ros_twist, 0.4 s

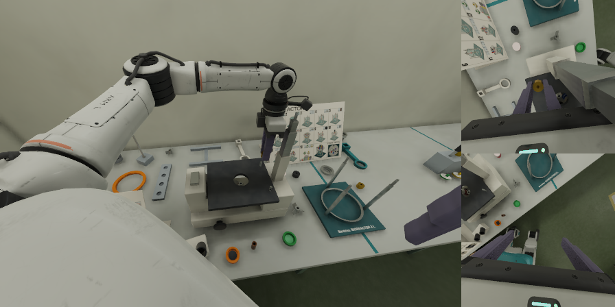R 336 -162 1161, 0 0 -100, 0 -100 0, 128. L 547 192 983, 1 0 -100, -81 -59 0, 27. Base. Head 36 42. Camera 138 49 1360, 60 44 -67, 59 -81 0

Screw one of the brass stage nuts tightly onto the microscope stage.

right_twist: {linear: {x: 0.000, y: 0.000, z: 0.000}, angular: {x: 0.00, y: 0.00, z: 0.00}}
right_gripper: {position: 0.128}
left_twist: {linear: {x: -0.004, y: 0.005, z: -0.011}, angular: {x: 0.00, y: 0.00, z: 0.00}}
left_gripper: {position: 0.021}
cmd_vel: {linear: {x: 0.000, y: 0.000}, angular: {z: 0.000}}
head: {pan: 0.00, tilt: 0.00}
